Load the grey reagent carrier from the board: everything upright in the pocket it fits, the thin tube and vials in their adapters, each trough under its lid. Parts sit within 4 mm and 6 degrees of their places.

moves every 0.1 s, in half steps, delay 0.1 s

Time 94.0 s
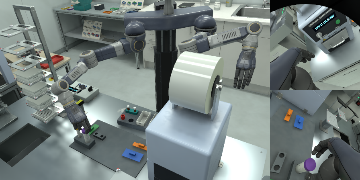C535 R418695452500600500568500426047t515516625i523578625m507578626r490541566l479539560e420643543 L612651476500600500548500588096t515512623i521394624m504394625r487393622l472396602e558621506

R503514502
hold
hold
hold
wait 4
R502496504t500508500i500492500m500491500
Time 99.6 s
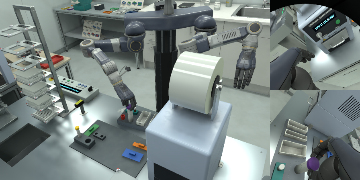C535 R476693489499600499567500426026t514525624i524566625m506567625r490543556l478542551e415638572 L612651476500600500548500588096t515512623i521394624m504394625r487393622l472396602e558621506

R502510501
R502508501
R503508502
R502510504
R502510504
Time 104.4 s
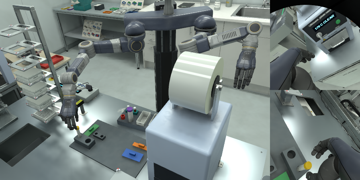C535 R406693461500600500496500400042t515518624i524575625m506576625r490541566l478539560e415636564 L612651476500600500548500588096t515512623i521394624m504394625r487393622l472396602e558621506

R504522501
R503528500
R502524501
R502514504
R502506504
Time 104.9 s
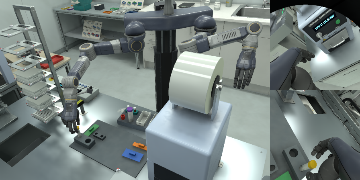C535 R406700461500600500496500400042t515518624i524575625m506576625r490541566l478539560e415640563 L612651476500600500548500588096t515512623i521394624m504394625r487393622l472396602e558621506

hold
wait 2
Rt500509500i500492500m500491500
Rt500512500i500489500m500488500
Rt500512500i500489500m500487500
Rt501503500i500497500m500499499
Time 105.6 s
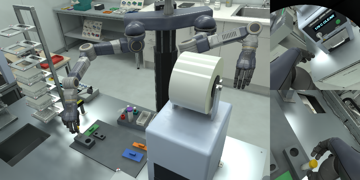C535 R406700461500600500496500400025t515527624i524567625m506566626r490541566l478539560e415640564 L612651476500600500548500588096t515512623i521394624m504394625r487393622l472396602e558621506

Rt501506498i499497499m500496498r500500499l500501499
Rt502515495i499493498m500493497r500500497l501500497
Rt502523492i498489497m500487496l501500497
Rr500500497l501501497
Rr500500497l501501497
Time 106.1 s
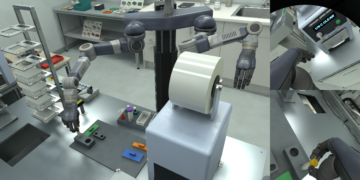C535 R406700461500600500496500400013t516534623i523562624m507562625r490541564l479539557e415640564 L612651476500600500548500588096t515512623i521394624m504394625r487393622l472396602e558621506

Rt500513496i499494499m499492497
Rr500500497l500500498
Rl500500498
Rr500501497l500500498
R502490501
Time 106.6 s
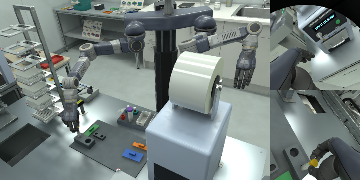C535 R406700461500600500496500400014t516533624i523562625m506562625r490541560l479540553e415640564 L612651476500600500548500588096t515512623i521394624m504394625r487393622l472396602e558621506

R502478501r500501497l500501498
R505458504500502500500e497472500
R511434509e497454508
R531428519499506502500t500513496r500501499l500501499e498450516
R559442535499514502500
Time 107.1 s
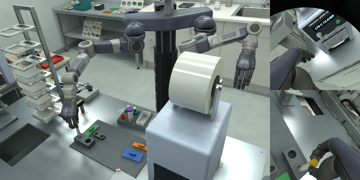C535 R407689461500600500494500400014t516533624i523562625m506562625r490542557l478541551e415631566 L612652476500600500548500588096t515512623i521394624m504394625r487393622l472396602e558621506

R579464548497520500500t500514495m500491496r499501499
R588478553497522500500t501517494i499493497m500490496
R591486553498524499500t501519493i499492497m500489495e509448527
R591492553498524499500t501520493i499491497r500501500e509456517
R591494553500522500500i499492497
